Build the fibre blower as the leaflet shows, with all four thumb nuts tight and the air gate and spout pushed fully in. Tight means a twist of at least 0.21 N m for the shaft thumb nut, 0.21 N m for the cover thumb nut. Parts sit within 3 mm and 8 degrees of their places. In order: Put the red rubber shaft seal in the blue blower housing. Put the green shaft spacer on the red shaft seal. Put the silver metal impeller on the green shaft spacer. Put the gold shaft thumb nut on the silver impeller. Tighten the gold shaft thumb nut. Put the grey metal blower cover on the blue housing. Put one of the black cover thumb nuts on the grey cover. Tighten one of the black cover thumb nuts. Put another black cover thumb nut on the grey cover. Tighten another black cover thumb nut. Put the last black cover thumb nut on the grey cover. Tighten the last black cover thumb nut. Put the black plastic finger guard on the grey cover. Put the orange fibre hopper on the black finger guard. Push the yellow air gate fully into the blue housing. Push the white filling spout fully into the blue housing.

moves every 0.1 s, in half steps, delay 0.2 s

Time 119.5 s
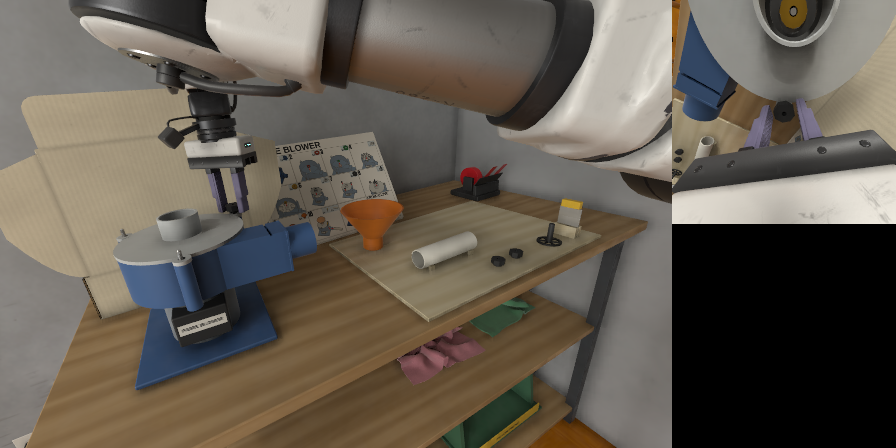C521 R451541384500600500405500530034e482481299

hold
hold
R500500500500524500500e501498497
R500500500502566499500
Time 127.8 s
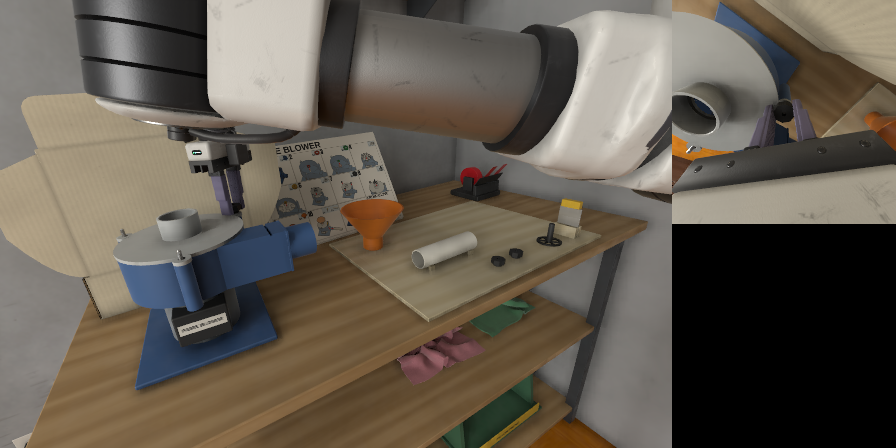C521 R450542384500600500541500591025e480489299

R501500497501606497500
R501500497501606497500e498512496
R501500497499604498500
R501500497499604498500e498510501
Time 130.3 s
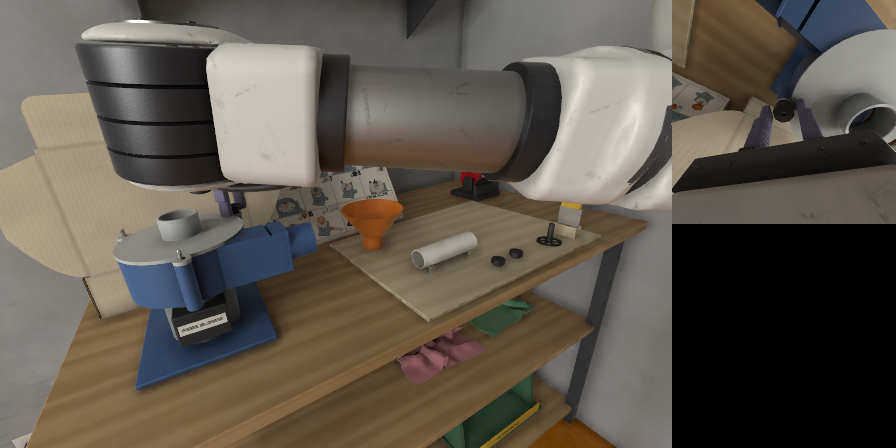C521 R451542384500600500472500404034e479498299

R500500500498396501500e502490499
R500500500498396501500
R500500500499396503500
R500500500500396500500e501494497
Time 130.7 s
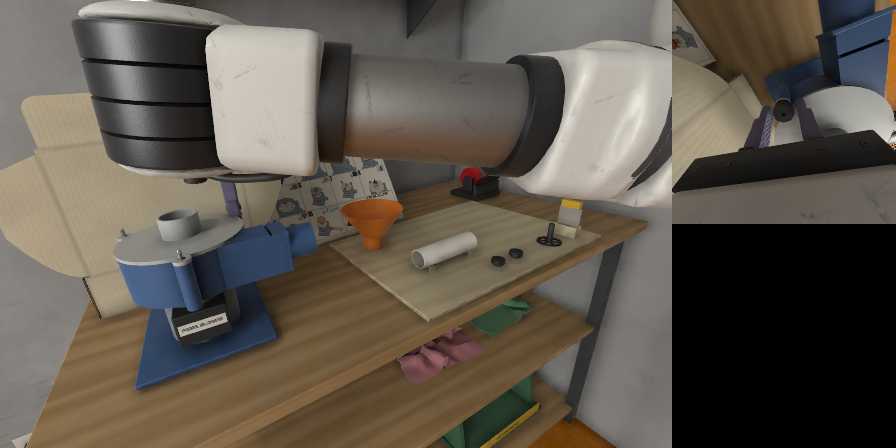C521 R451542384500600500539500408034e479496299

R500500500500394500500
R500500500500394500500e502488499
R500500500500396500500
R500500500498396501500e504486498
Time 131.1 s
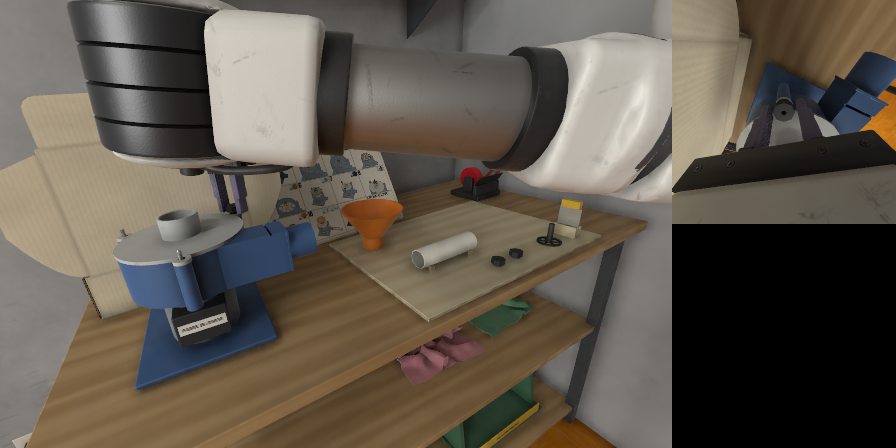C521 R451542384500600500593500463034e479494299

R500500500498396501500
R500500500500396500500e502490499
R500500500500396500500
R500500500500396500500e503486501
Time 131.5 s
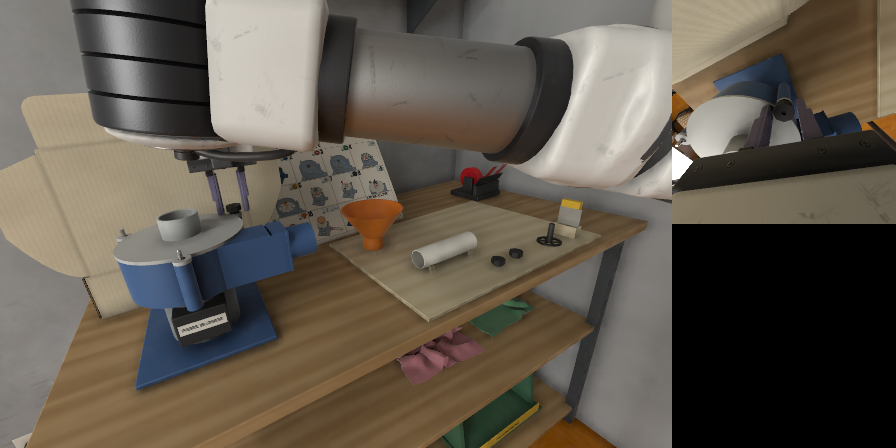C521 R451542384500600500592500539034e480492299

R500500500500394500500
R500498500498394501500e504484503
R500500500498396501500
R500500500500396500500e504486498
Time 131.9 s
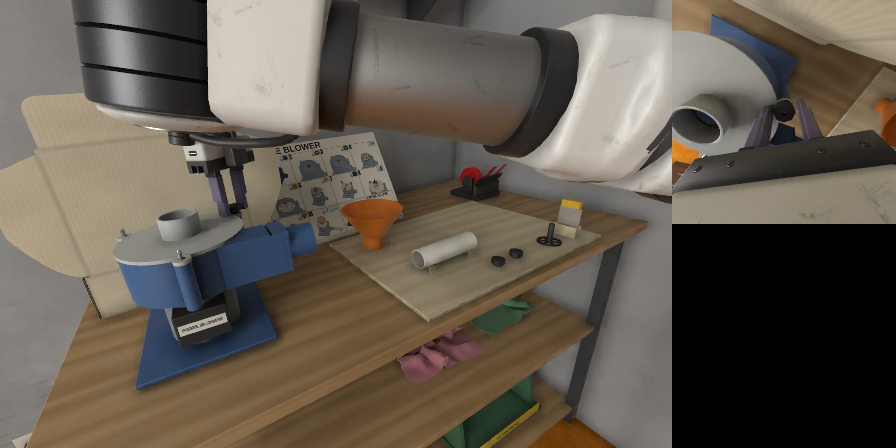C521 R451542384500600500528500596034e480488299

R500500500500396500500
R500500500500396500500e504484500
R502500499500396500500
R500500500498394501500e506482499
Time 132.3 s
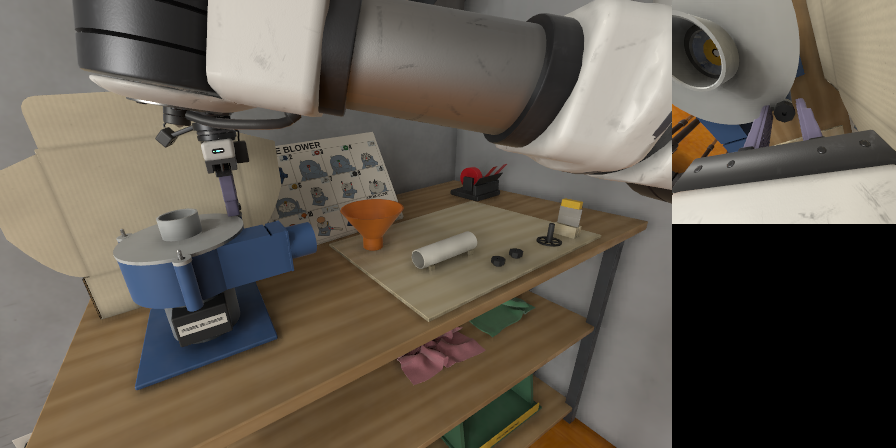C521 R451542384500600500452500588034e481486299

R500500500498394501500
R500500500500420500500
R500500500501462502500
R500500500500490500500
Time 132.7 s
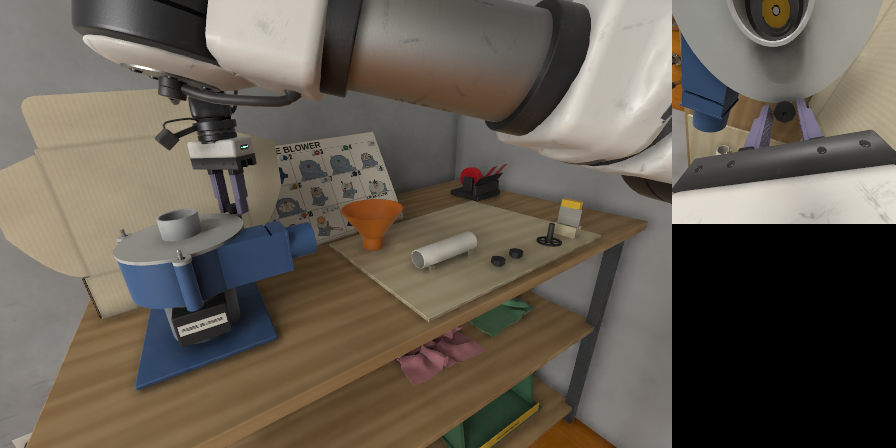C521 R451542384500600499408500539034e482483299

hold
R500500500500500500466
hold
hold
hold
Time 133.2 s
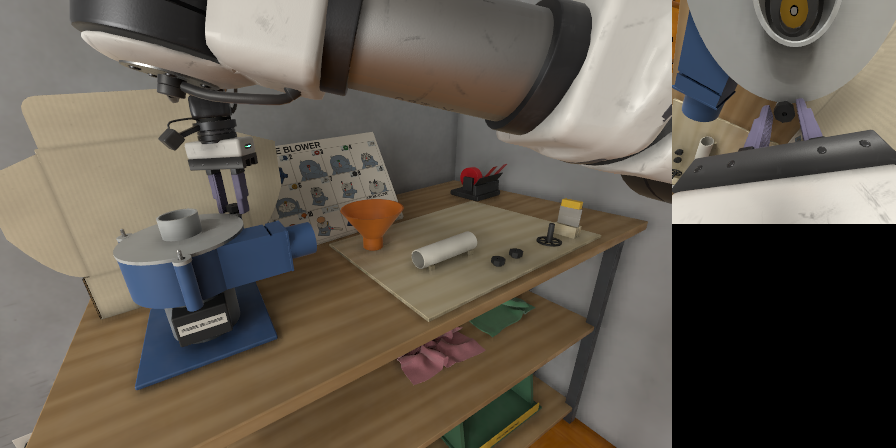C521 R451542384500600500405500530034e482483299

hold
hold
R501500502500524500500e501498502
R501500502500566500500
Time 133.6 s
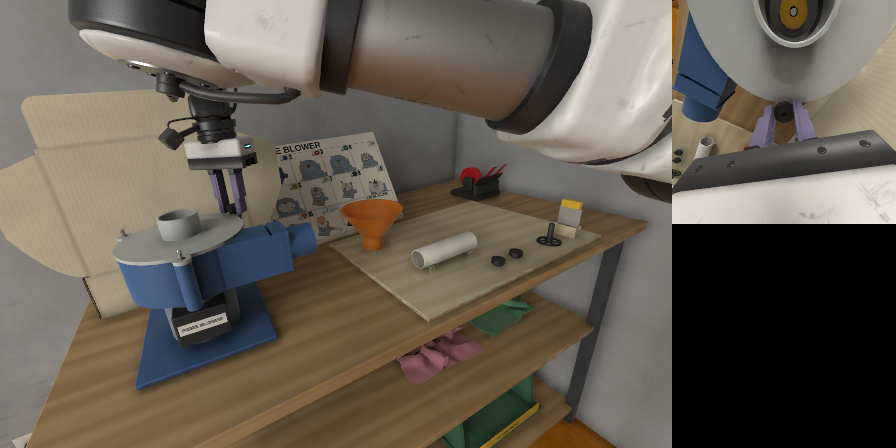C521 R451542384500600500405500530025e482482299

R501500502502594499500e496512497
R502500499502604499500
R502500499502606499500
R502500499501606497500e496516500
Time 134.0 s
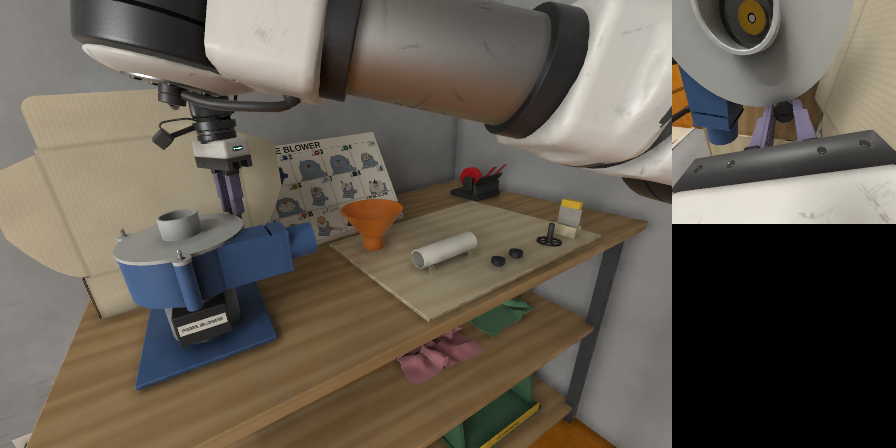C521 R450542384500600500431500573025e482484299

R503500501501604497500
R502500499499604498500e497514499
R502500499499606498500
R504500498501606497500e496516500
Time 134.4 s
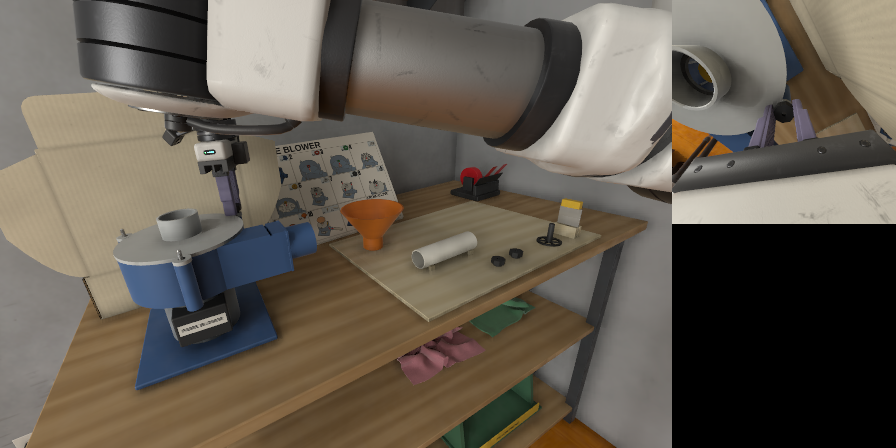C521 R450542384499600500513500599025e481488299

R504500498501604497500
R504500498499604498500e498508501
R503500496499604498500
R501500497499604498500e499508498
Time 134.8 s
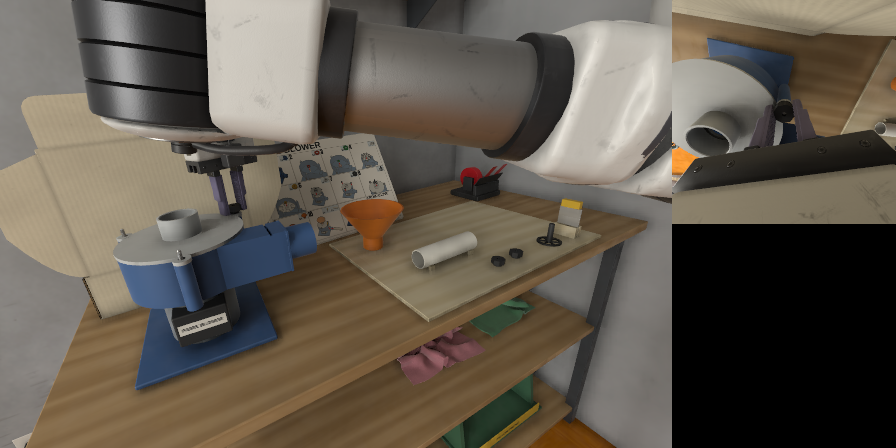C521 R450542384499600500573500568025e480491298

R501500497499606498500
R501500497499606498500
R501500497499604498500e498510501
R501500497499604498500
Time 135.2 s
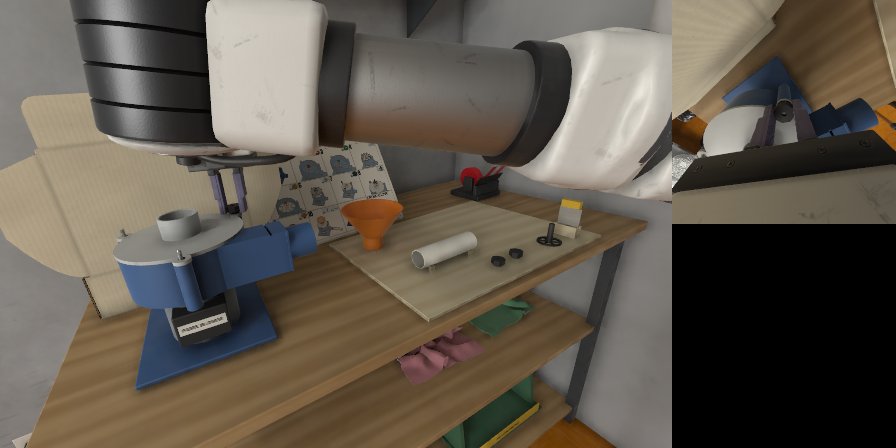C521 R451542384499600500600501496025e480493299

R501500497499604498500e499504503
R499500498499604498500
R498500496499604498500e498510501
R499500498499606498500
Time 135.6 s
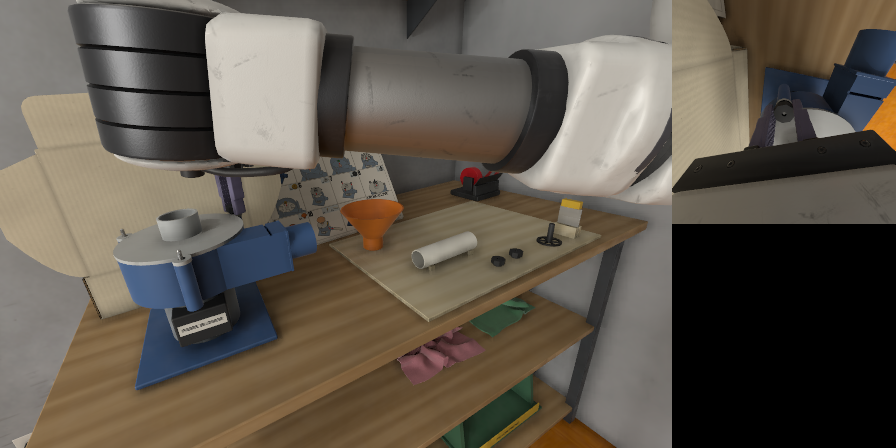C521 R451542384499600500568501427025e479495299

R499500498499606498500e499504503
R499500498499604498500
R499500498499580498500
R497500499499540498500
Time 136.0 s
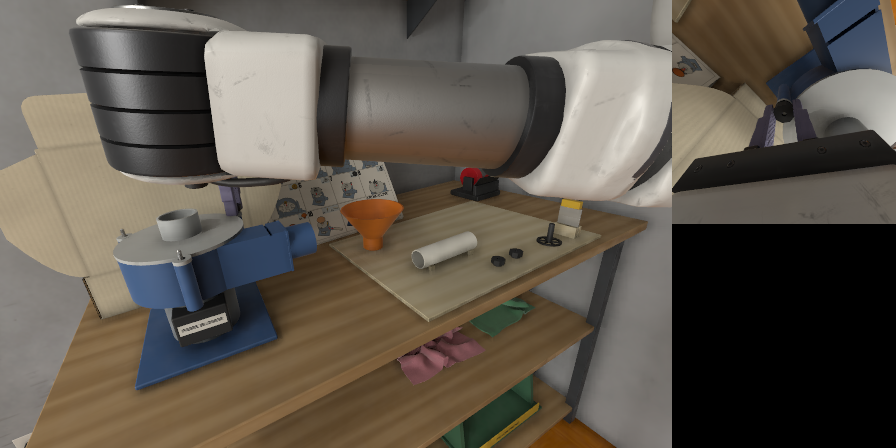C521 R451542384500600501496500400025e479497298

hold
hold
R497500499500498500510
R497500499500498500509
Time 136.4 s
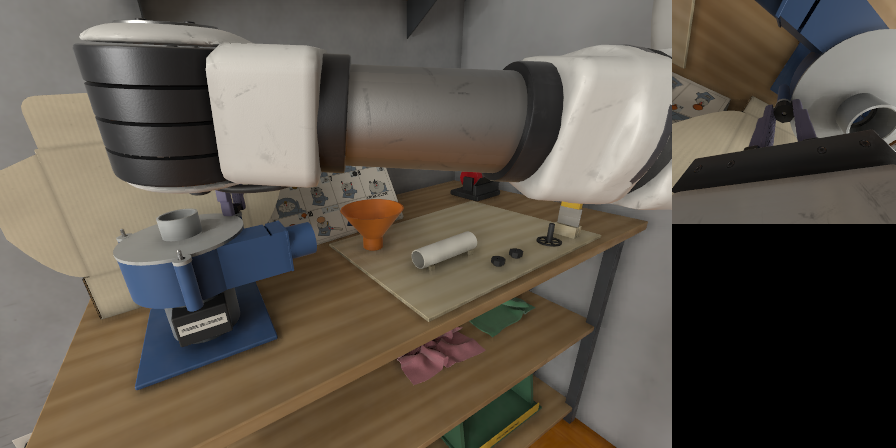C521 R451542384500600500469500405025e479498299

hold
hold
R500500500
hold
R501500502500494500500
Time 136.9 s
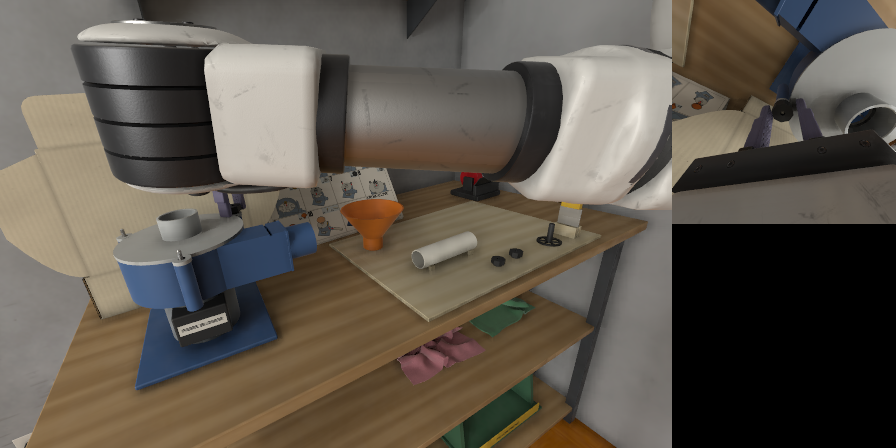C521 R450542384500600500470500405034e479498299

R500500500500456500500e501490502
R500500500498416501500
R500498500498398501500e502492499
R500500500500396500500
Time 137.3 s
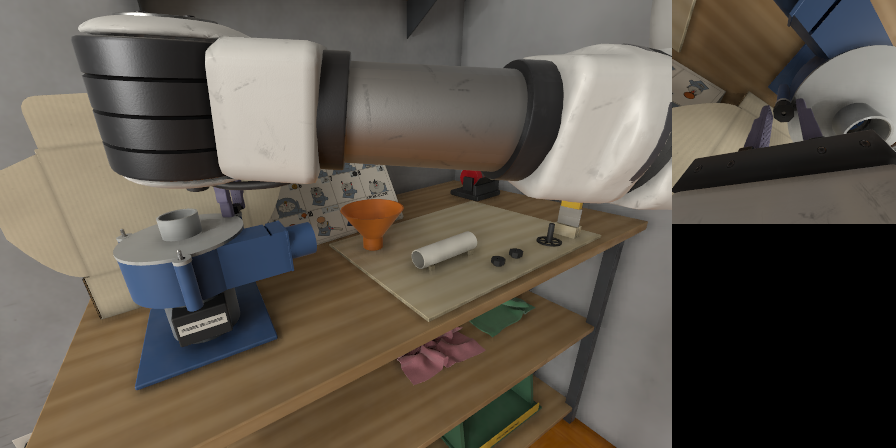C521 R451542384500600500492500400034e479497299

R500500500500396500500e502488499
R500500500500396500500
R500500500500396500500e502488499
R500500500500396500500
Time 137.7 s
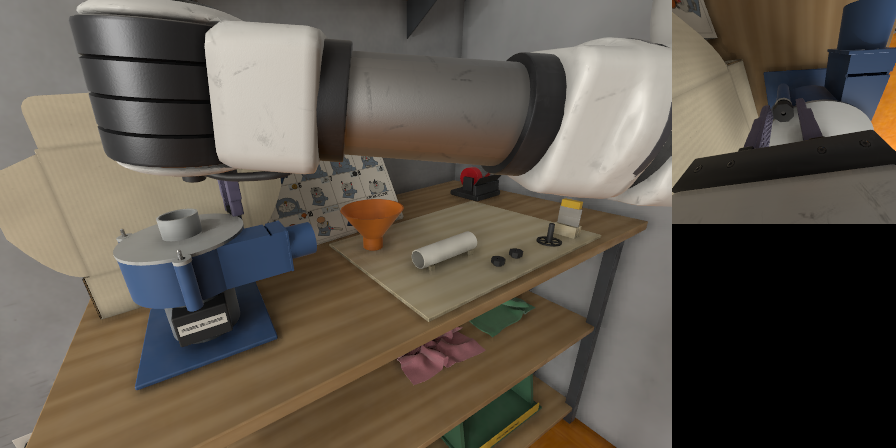C521 R451542384500600500564500423034e479495299

R500500500498396501500
R500500500498394501500e502492499
R500500500500394500500
R500500500500396500500e503484501
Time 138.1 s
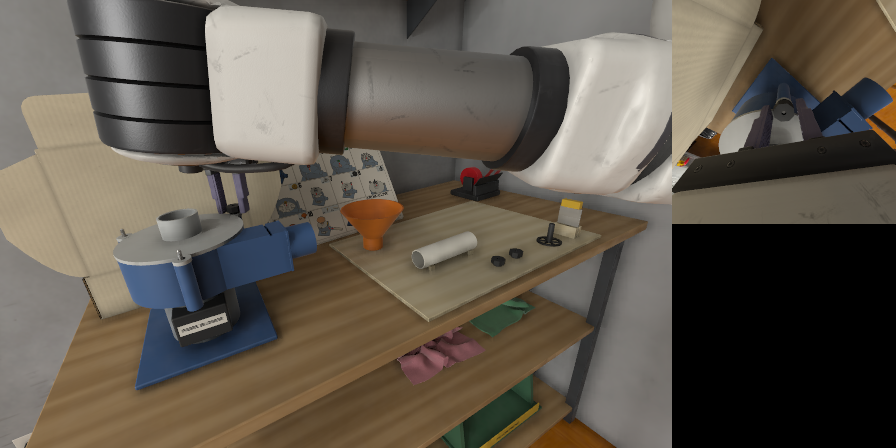C521 R451542384500600500600500491034e479494299

R500500500500396500500
R500500500498396501500
R500500500500396500500e502488499
R500500500500396500500
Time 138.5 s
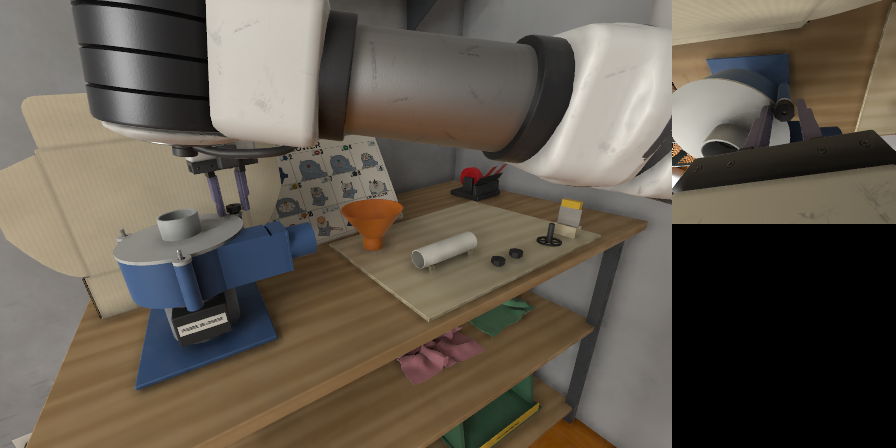C521 R451542384500600500577500564034e480491298

R502498499500394500500e504484498
R500500500498394501500
R500500500498396501500e504486503
R500500500500396500500
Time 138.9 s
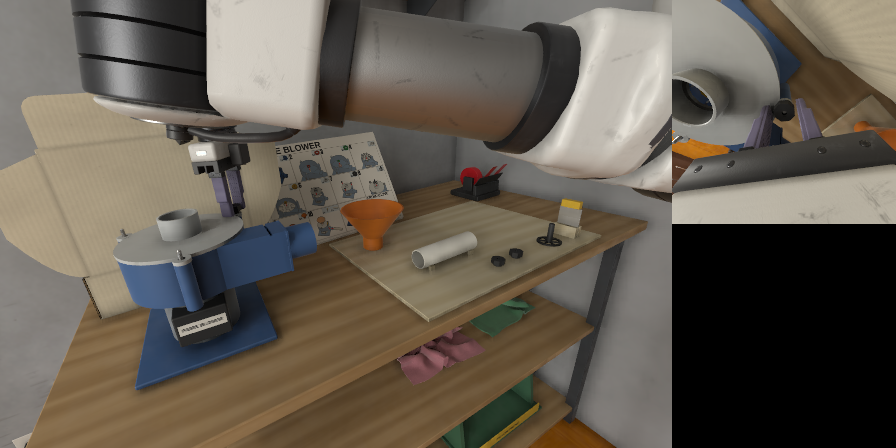C521 R451542384500600500509500600034e480489298

R500500500500396500500e504484500
R500500500500396500500
R500500500501396502500e504482503
R500500500500402500500
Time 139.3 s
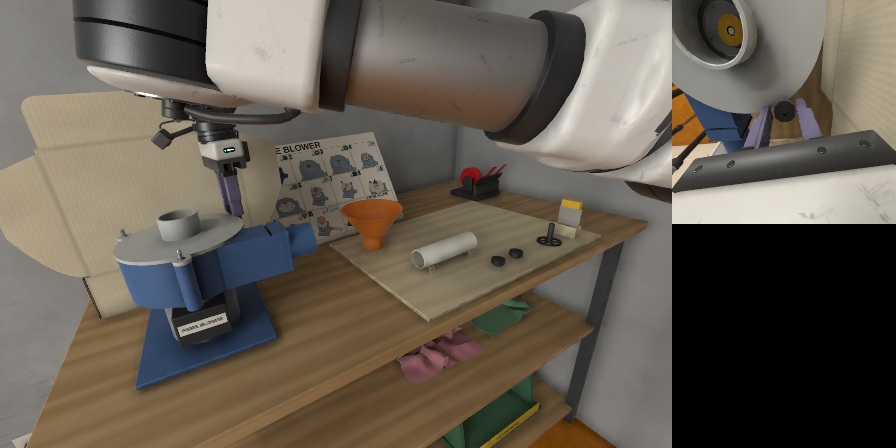C521 R451542384500600500436501577034e481486299

R500500500500438500500
hold
hold
R500500500500500500466
